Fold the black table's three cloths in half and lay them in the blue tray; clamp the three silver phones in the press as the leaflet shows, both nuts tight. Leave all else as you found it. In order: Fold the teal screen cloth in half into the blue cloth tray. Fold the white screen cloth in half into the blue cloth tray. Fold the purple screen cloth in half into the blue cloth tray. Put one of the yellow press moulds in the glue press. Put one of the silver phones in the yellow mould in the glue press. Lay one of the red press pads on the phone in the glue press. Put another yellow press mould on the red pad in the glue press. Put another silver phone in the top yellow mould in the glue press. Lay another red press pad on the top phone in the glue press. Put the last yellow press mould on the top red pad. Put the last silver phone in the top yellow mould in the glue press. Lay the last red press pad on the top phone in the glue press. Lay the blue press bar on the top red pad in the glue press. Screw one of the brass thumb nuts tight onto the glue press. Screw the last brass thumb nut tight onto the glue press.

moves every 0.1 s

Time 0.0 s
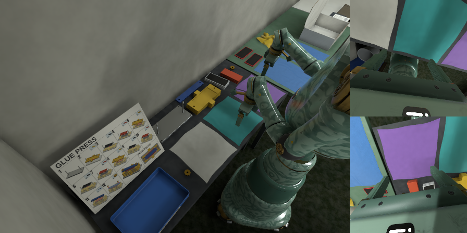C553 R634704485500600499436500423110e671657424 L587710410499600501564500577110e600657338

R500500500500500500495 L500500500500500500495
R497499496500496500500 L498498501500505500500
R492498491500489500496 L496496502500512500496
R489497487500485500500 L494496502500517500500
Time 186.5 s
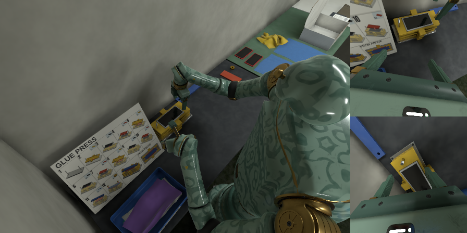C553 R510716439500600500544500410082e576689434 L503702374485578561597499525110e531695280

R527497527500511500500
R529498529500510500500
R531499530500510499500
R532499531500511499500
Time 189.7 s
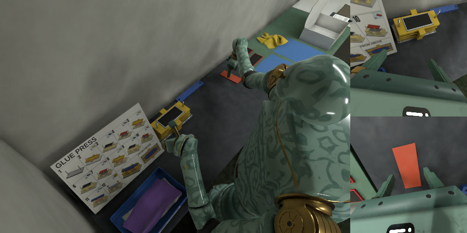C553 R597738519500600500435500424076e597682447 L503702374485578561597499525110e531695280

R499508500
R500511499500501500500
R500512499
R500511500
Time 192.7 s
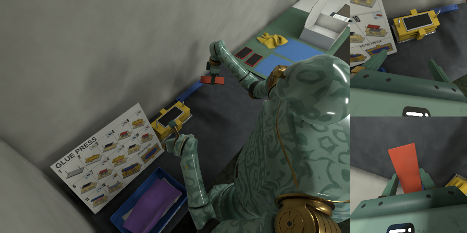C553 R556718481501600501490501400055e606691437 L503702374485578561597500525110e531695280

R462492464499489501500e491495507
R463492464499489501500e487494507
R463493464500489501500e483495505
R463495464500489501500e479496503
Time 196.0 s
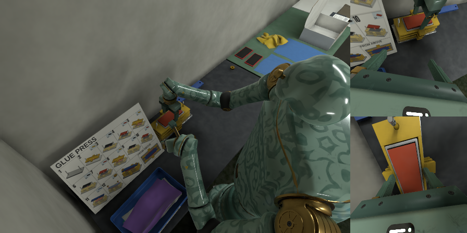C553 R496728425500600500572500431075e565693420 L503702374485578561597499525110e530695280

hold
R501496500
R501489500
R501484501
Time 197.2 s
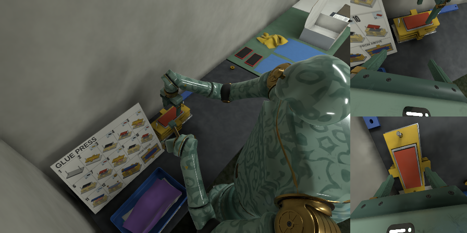C553 R499717428500600500572500431083e566688429 L503702374485578561597499525110e531695280

R517491519500500500504
R521493524
R524495528500500500504
R527497531
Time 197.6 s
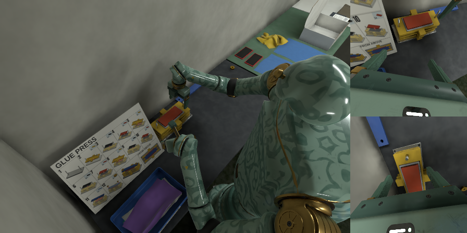C553 R509715439500600500572500431091e574686437 L503702374485578561597499525110e531695280

R529500534500501500504
R530503537
R531505538500500499503e529497512
R531507538e527500507
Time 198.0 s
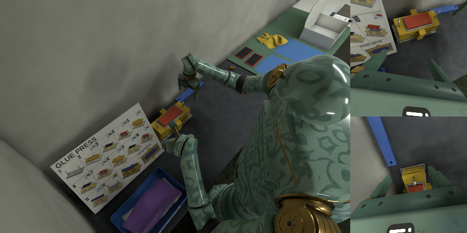C553 R522716455500600500572500430098e587686442 L503701374485578561597499525110e531695280

R530510538500500500504e522505499
R527513536e516509493
R525516533501500499504e511509491
R522521529e505511487
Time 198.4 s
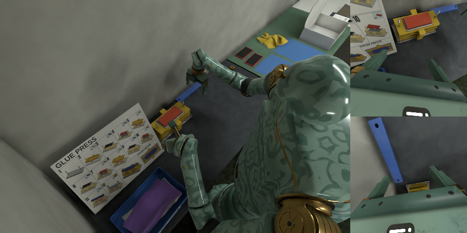C553 R534722471499600500572500430106e595689440 L503701374485578561597499525110e531695280

R518525525501501499504e497514482
R511529518e488516477
R506530511e485514478
R502519504
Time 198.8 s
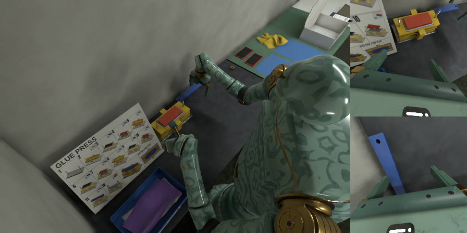C553 R539735478500600499571500430110e592695431 L503702374485578561597499525110e531695280

R500506500
hold
R500500499500500500500
R499500500
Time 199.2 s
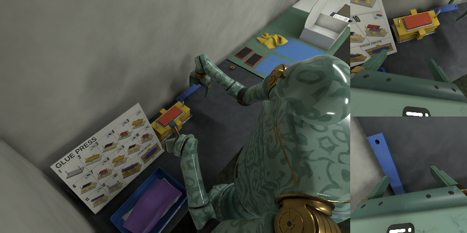C553 R539735478500600500571500430110e591696430 L503702374485578561597499525110e531695280

R494502505e488500497
R490505509e479499495
R490508509e480498496
R493509507
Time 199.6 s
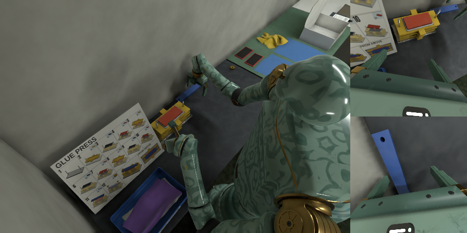C553 R535738481500600499571499430110e584695429 L503702374485578561597499525110e530695280

R496510505
R497510503
R498507501
hold
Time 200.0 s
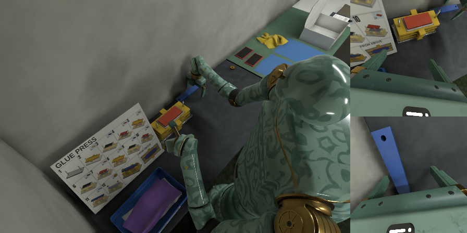C553 R534742483500600500571500430110e580695428 L503702374485578561597499525110e530695280

hold
hold
R501503499
R501506499
R501507499
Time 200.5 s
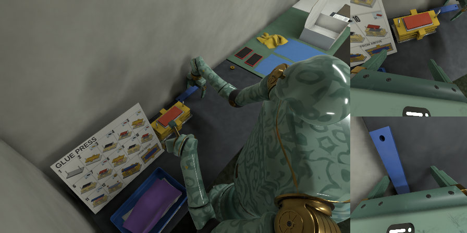C553 R534743482500600500571500430110e580695427 L503702374485578561597499525110e530695280

R500506499
R500504499
hold
hold
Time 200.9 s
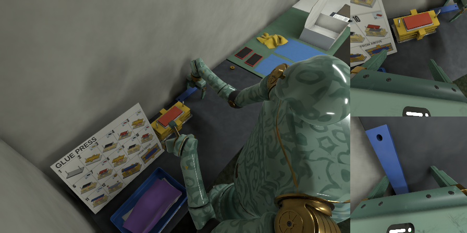C553 R534745482500600500571500430110e579696426 L503702374485578561597499525110e530695280

hold
R501499500500500500486
R502499499500500500472
hold
R502500498500500500486
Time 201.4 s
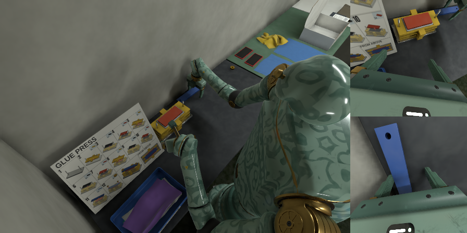C553 R535745482500600500571500430082e580696426 L503702374485578561597499525110e530695280

R502500498
R502500498500500500485
R502500498
R502499498500500500486
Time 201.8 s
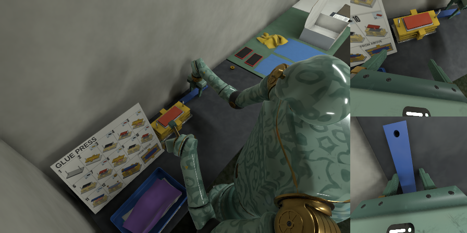C553 R535745481500600500571500430054e581696425 L503702374485578561597499525110e530695280

R502499498
R501499498500499500497
hold
hold
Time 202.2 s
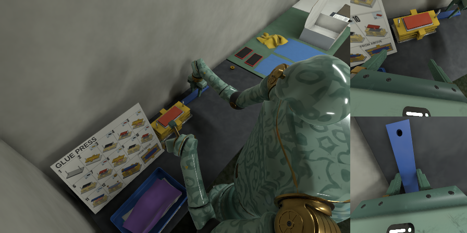C553 R536745481500600500572500430041e581697425 L503702374485578561597499525110e530695280

R501500500500500500496
R501500500500500500490
hold
hold
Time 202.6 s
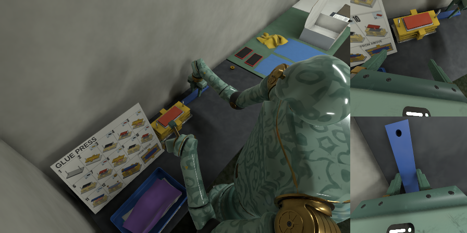C553 R536745481500600500571500430040e581697425 L503702374485578561597499525110e530695280

hold
R501493499
R501485499
R502479499
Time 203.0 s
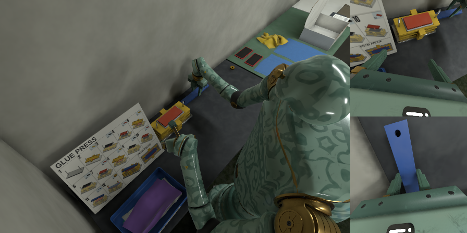C553 R536741481500600500572500430039e583697426 L503702374485578561597499525110e530695280

R502476498
R502475498
R502475498e512493515
R502478498
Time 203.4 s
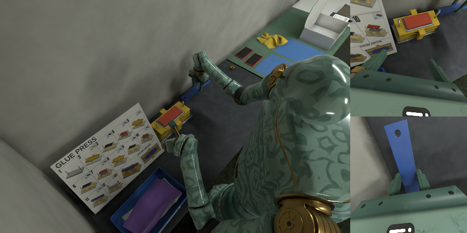C553 R537731480500600501572500430039e587695431 L503702374485578561597499525110e530695280

R502482499
R501490500
R501496500
hold
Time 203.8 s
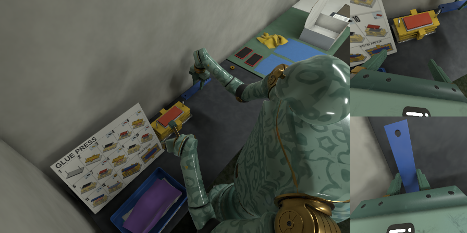C553 R537728480500600500572500430039e589693434 L503702374485578561597499525110e531695280

hold
R499487499
R497477498
R496476495
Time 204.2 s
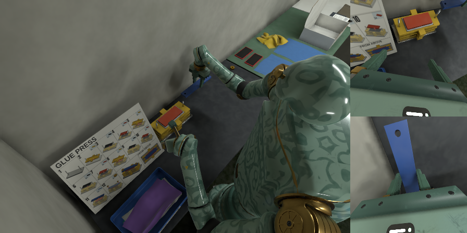C553 R536722479500600500572500430039e590691437 L503702374485578561597499525110e530695280

R496481490
R495484486
R493487483
R490490479499499500500
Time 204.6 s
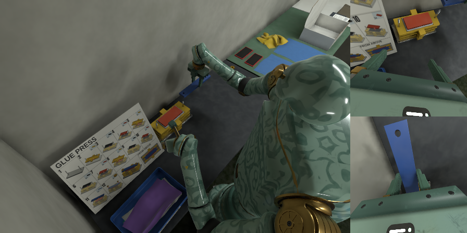C553 R534716473500600500572500430039e592688440 L503702374485578561597499525110e531695280

R487493475
R484495472
R481496470
R478497467500499501500
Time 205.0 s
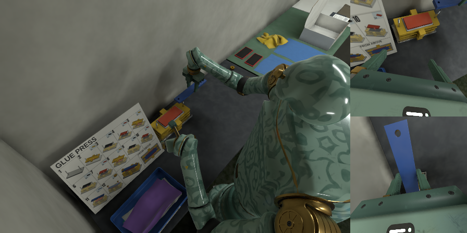C553 R526714460501600500572500431039e589688441 L503702374485578561597500525110e531695280

R475497465
R472498463
R470499462
R470499462
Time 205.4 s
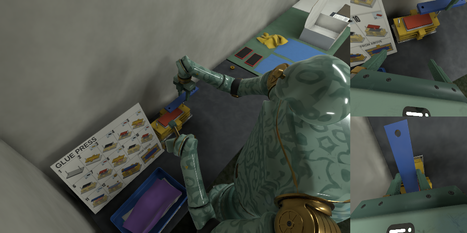C553 R513714444500600501573500431039e580688438 L503702374485578561597500525110e531695280

R470498462
R470499463
R472499467499499501500
R482501478
